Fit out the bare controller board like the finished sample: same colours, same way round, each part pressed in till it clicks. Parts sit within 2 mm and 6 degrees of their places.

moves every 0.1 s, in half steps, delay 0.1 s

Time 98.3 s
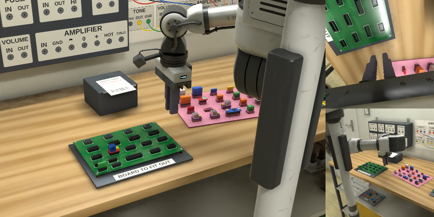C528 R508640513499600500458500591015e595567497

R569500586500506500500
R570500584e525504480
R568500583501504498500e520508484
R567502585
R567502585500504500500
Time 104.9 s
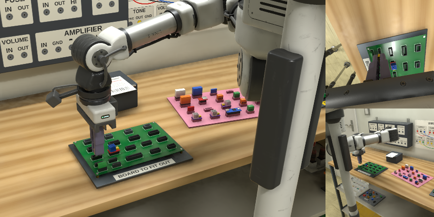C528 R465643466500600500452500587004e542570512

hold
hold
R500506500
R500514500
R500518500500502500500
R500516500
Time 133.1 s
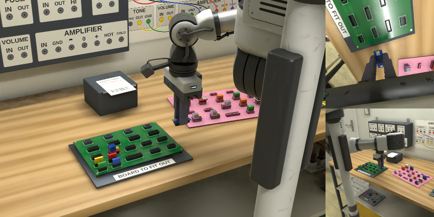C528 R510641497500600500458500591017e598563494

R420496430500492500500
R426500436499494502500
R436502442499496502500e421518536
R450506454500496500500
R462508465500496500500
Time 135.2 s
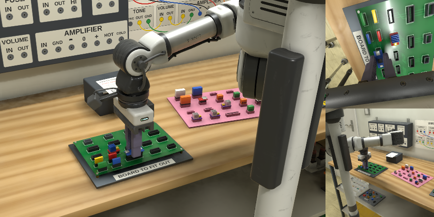C528 R484649474499600500452499588017e565570510

R503538499
R503534499
R503518499
R502504501
R502498501
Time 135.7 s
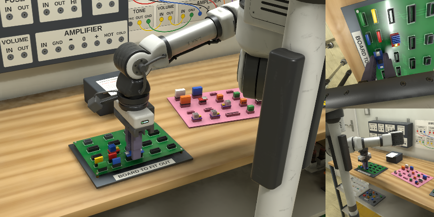C528 R484650474499600500452499588017e565571510

R502494501
R502492501
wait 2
R503496499
R503500499
hold
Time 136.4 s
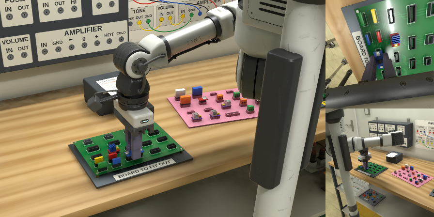C528 R484650474499600500452500588017e565570510

hold
R502500501501500498510
R502500501501500498507
hold
hold
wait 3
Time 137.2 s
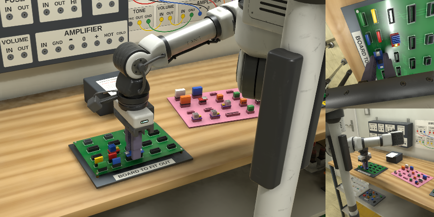C528 R484650474499600500452500588017e565570510

hold
R500494500
R498482499
R508474507
R524472518
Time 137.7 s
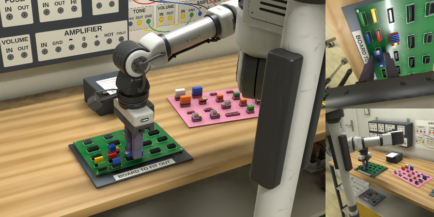C528 R484647474500600500452500588024e566568510

R543476538498500499512
R560482552498502499500e586486468
R573488563500504500500
R580492570500504500500
R585494574500504500500
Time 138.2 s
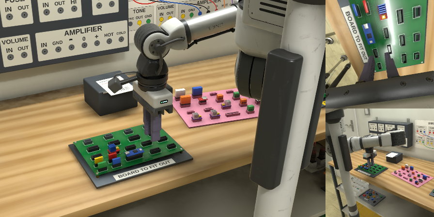C528 R499642487500600500453500588029e589563500

R586496575500506500500
R586496575500506500500
R586498575500506500500e561496444
R585498574501506498500e553500449
R585498574501504498500
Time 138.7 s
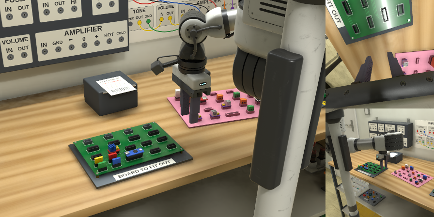C528 R521641507499600500458500591036e609561485

R586498575500504500500
R586500575500506500500
R585500574500506500500
R585500574501506498500
R585502574501506498500
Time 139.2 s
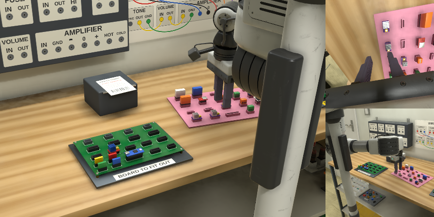C528 R542641526499600499462500592036e615561477

R585502574500506500500
R581504572500506500500
R574506564
R560508554501504498500
R546510541
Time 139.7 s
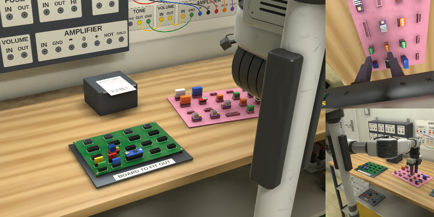C528 R565642547500600499467501594036e617564475

R532512529
R518512517
R508510507
R502504501500502500500
hold
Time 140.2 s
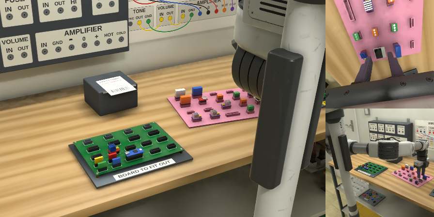C528 R571645552500600499468501595036e616566476

R500500500
hold
R499508502
R499518502502498501500
R499526502
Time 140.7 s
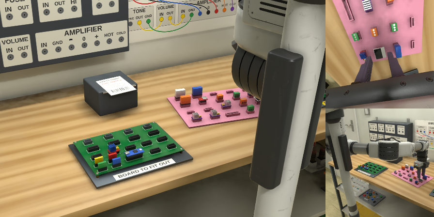C528 R571646552500600500468500595036e616567477

R500528500
R500524500
R500518500e500514500
R500512500e503514499
hold
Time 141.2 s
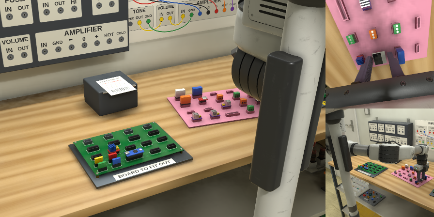C528 R571652552499600500468500595036e616570477

R500502500
hold
hold
R500498500500500500464
hold
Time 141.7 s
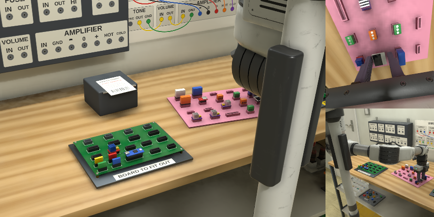C528 R571653552499600500468500595036e616571477

hold
hold
hold
hold
R500500500
R500490500
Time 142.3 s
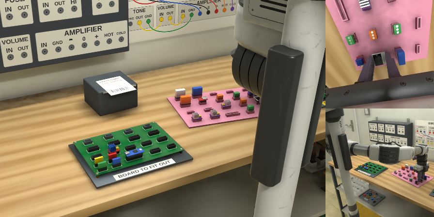C528 R571652552499600500468500595027e616571477

R499478497
R486466488
R471460475500498500500
R453464458500496500500
R439472441500496500500
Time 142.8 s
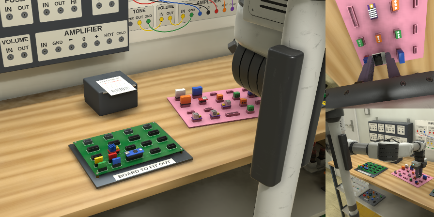C528 R565644547500600500466500594027e617565475

R427478430500494500500
R418484425500494500500
R416486424499494502500
R416488421497494501500
R416490421
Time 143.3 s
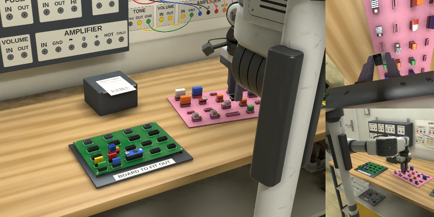C528 R544639527500600500461499592027e617560475

R416492421500496500500
R416494421500494500500
R416494421499494502500e469500535
R415496423499494502500e460506544
R416496424500494500500e449504552
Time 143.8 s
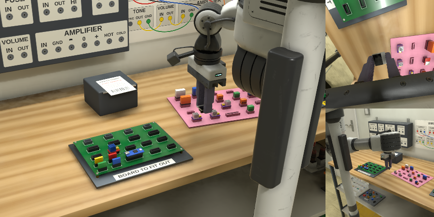C528 R522638505500600500457499590027e608559484

R417498422498494499500
R417502422497496501500
R423506428499496502500
R434510438500494500500
R448516453
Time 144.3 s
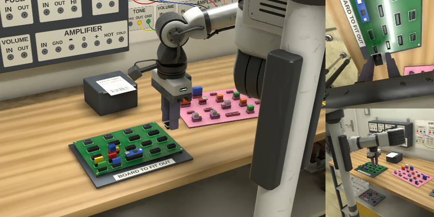C528 R502638486500600500453500588027e589560500

R462522465499498502500
R479522479499498502500
R492516493
R498510499
hold
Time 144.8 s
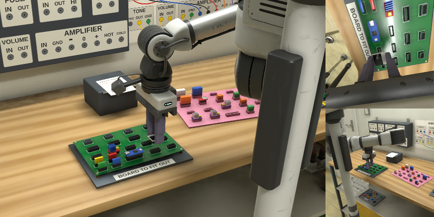C528 R496643481500600500452500588027e582563504

hold
hold
R500506500
R500514500
R500516500
R500516500
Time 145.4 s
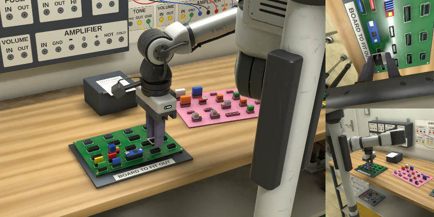C528 R496645481500600500452500588027e581564504

R500516500502500501500
R500516500
R500518500
R501524498
R501534498
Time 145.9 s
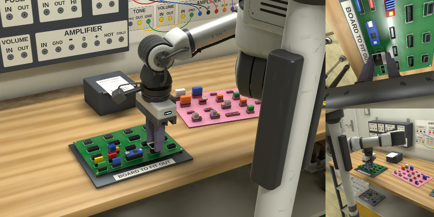C528 R496648481499600501452499588027e581565504

R503540499
R502536501
R502534501
R502520501e500516500
R502508501e503508499
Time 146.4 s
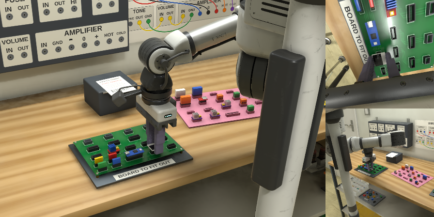C528 R496649480499600501452498588027e581567505

R500500500e504502500
R500496500
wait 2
R502494501500500500510
R502494501500500500506
hold
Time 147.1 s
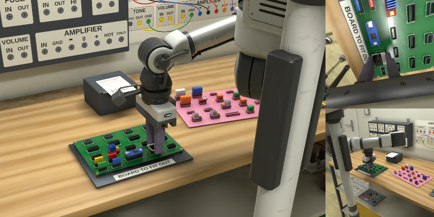C528 R496649480499600500452499588027e581567504

hold
R500496500
R498490499
R502480501
R510472515500502500500
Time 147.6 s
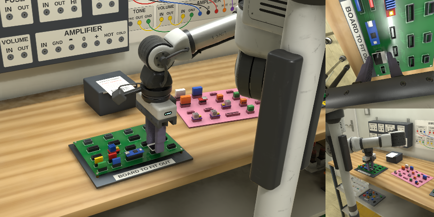C528 R496647481499600500452499588033e582565504

R521470532500504500491
R533476552500506500500
R545486568500508500500
R551492581500510500500
R556496588500510500500
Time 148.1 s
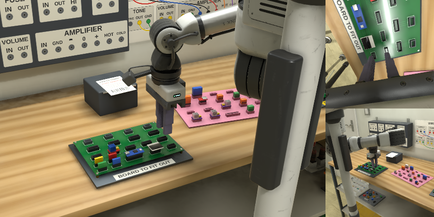C528 R504641493499600500456499590024e594560496

R557498591500510500500
R556500588500510500500e536506472
R551502581501510498500
R545506571501510498500
R535512556500508500500
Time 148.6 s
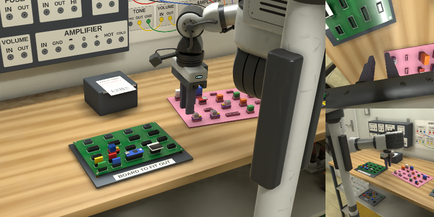C528 R517641515499600500464500593024e602561490

R525514541500506500500
R516514525
R508514511
R503510504
hold
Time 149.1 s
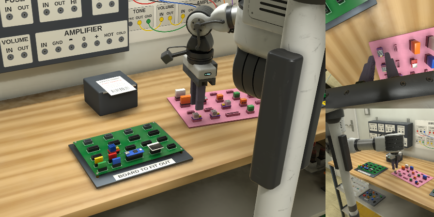C528 R523644524499600500468500595024e604563489

hold
hold
hold
R500510500
R500522500
R498528499500498500500
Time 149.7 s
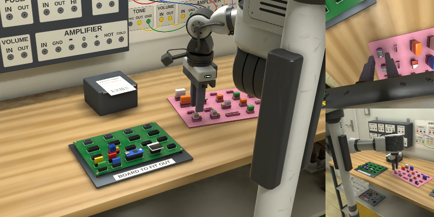C528 R523647524500600500468500595024e604564490

R499524502
R500518500
R500512500
R500508500
R500506500
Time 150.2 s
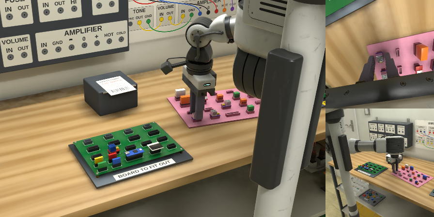C528 R523651525500600500467500595024e603566490

hold
hold
R500500500500500500476
hold
hold
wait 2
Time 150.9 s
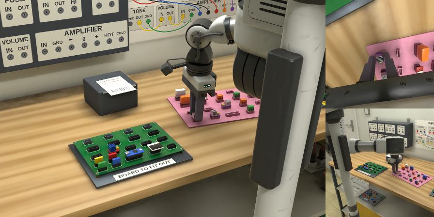C528 R523652525500600500467500595015e603567490

hold
R500498500
R500488500
R497476498
R484468487
R469464474500498500500
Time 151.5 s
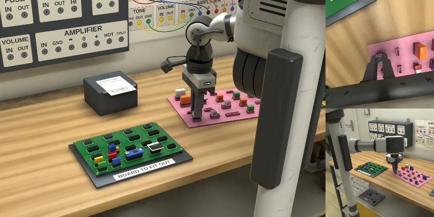C528 R523649524499600500467500595013e603565490

R448468458500496500500
R432476446500494500500
R421482436500492500500e453500536
R415484430500492500500
R413486426500494500500
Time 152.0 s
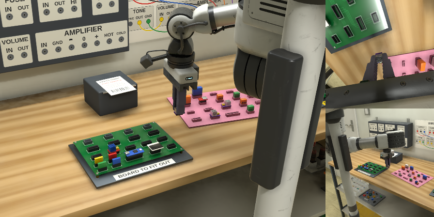C528 R509642512500600501463499593013e595562496

R413488426498494499500
R412490428497492501500
R410492427499492502500
R411494426499494502500
R413496426500494500500
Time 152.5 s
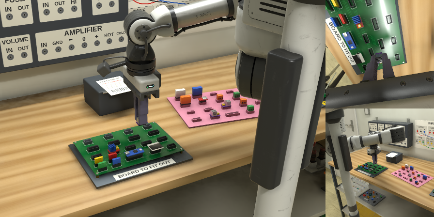C528 R485639492500600500457500590013e573561507

R419500435500494500500
R431504443500494500500
R445510456499494502500
R459516466
R477518480
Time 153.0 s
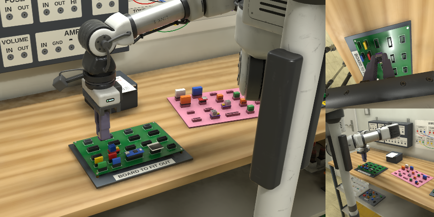C528 R464640475500600500452500588013e544563512

R490516492
R497508498
hold
R500500500
hold
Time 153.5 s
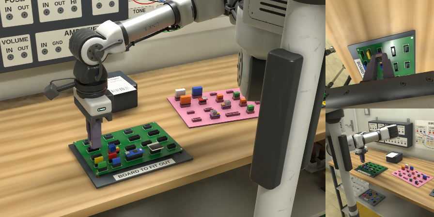C528 R462642473500600500452500588013e542565512

R500502500
R502508501
R502516501
R502518501e500516500
R500518500503498499500
R499516502
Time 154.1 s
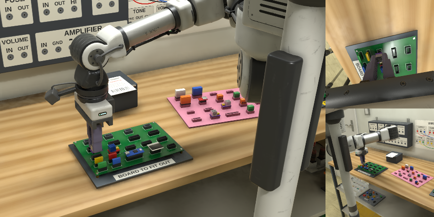C528 R463646473500600500452500588013e542567512

R499514502500500500500
R500518500
R502524501
R502532501
R502540501
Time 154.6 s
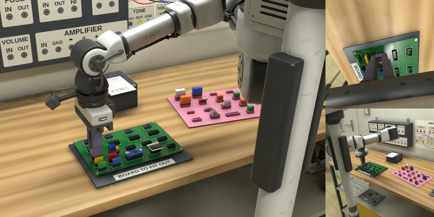C528 R462649473499600500452499587013e542568512

R500536500
R500534500
R500522500
R502510501
R500502500
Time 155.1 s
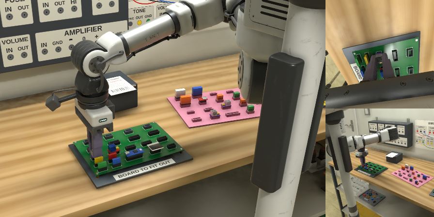C528 R462649473499600500452499587013e542569512

R500498500
hold
hold
R500496500500500500510
R500496500500500500507
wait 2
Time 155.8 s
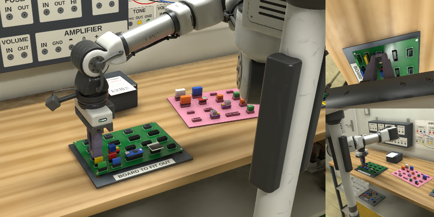C528 R462649473499600500452500588014e542568512

hold
hold
R500496500
R500484500
R510474506
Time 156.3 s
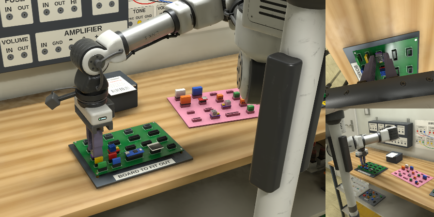C528 R462647473499600500452500588020e542567512

R526472519
R543476533500500500504
R563482547500502500500
R578488557500504500500
R586494564500506500500
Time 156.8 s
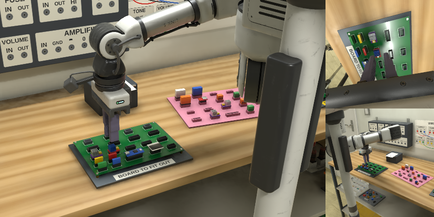C528 R473641481499600500452499588020e554563511

R591496567500506500500
R591498567499506497500
R591500567499506497500
R590500568500508500500e592498453
R592500569500508500500e590502449
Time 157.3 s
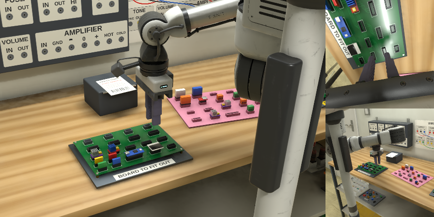C528 R500640501499600500458500591024e588560500

R593500567500506500500
R591502567500506500500
R590504568501508498500
R586506564501508498500
R578508557500506500500
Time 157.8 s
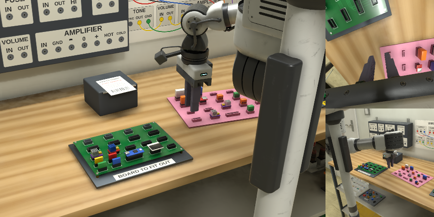C528 R521641518499600500464500593024e603560489

R565510548500506500500
R550512537
R534514526
R519514515
R508510507500502500500
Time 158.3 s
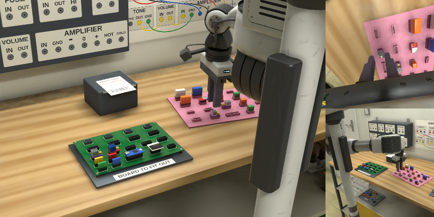C528 R535644528499600500467500594024e610561483

hold
hold
hold
hold
R498512499503500499500
R498522499
